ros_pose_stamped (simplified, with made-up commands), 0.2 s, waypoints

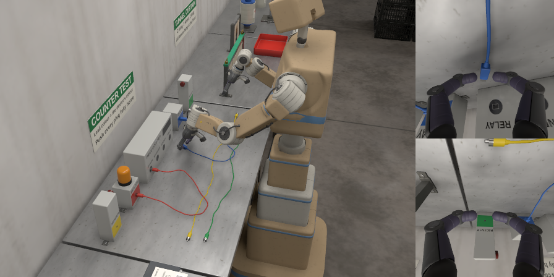R 397 -273 128, 43 0 -90, 1 100 1, 25, tips 0 -21 129, 0 20 131. L 508 82 14, 35 -12 -93, 32 95 -1, 25, tips 0 21 130, 0 -20 130. Base. Camera -59 1674 1289, 22 -78 -59, -96 -26 -1
right_pose: {position: {x: 0.3966, y: -0.2728, z: 0.1279}, orientation: {x: 0.004, y: 0.975, z: 0.003, w: 0.221}}
right_gripper: {position: 0.0248}
right_thumb: {thumb_x: 0.0000, thumb_y: -0.0210, thumb_z: 0.1295}
right_index: {index_x: 0.0000, index_y: 0.0204, index_z: 0.1306}
left_pose: {position: {x: 0.5077, y: 0.0822, z: 0.0136}, orientation: {x: 0.157, y: 0.969, z: -0.034, w: 0.188}}
left_gripper: {position: 0.0249}
left_thumb: {thumb_x: 0.0000, thumb_y: 0.0212, thumb_z: 0.1299}
left_index: {index_x: 0.0000, index_y: -0.0203, index_z: 0.1305}
base: {forward: 0.0000, left: 0.0000, turn_left: 0.000}

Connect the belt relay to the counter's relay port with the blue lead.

right_pose: {position: {x: 0.3965, y: -0.2725, z: 0.1280}, orientation: {x: 0.004, y: 0.975, z: 0.003, w: 0.221}}
right_gripper: {position: 0.0249}
right_thumb: {thumb_x: 0.0000, thumb_y: -0.0211, thumb_z: 0.1295}
right_index: {index_x: 0.0000, index_y: 0.0203, index_z: 0.1307}
left_pose: {position: {x: 0.5082, y: 0.0825, z: 0.0078}, orientation: {x: 0.200, y: 0.958, z: -0.046, w: 0.203}}
left_gripper: {position: 0.0250}
left_thumb: {thumb_x: 0.0000, thumb_y: 0.0211, thumb_z: 0.1299}
